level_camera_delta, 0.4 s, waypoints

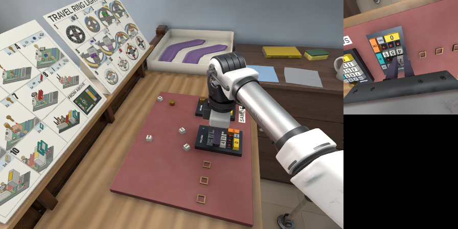R 110 448 392, 0 100 -1, -26 -1 -96, 15. Camera 1387, -4 67 74, 100 6 0

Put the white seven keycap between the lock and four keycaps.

R500511499500500500485
